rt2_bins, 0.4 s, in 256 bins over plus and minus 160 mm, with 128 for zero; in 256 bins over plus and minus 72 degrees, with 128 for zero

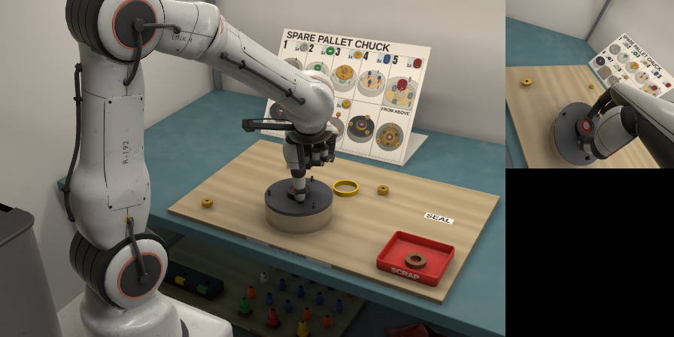R 553 -38 87, 0 0 -100, 88 48 0, 27, tips 22 34 177, 22 101 178, 9 64 89, -14 61 79, -31 59 72. Base. Camera -450 -595 776, 72 49 -49, 53 -85 -6

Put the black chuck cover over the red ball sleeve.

0 128 128 128 128 128 128 177 127 110 130 128 145 130 128 127 133 128 126 130 128 126 130 128 128 128
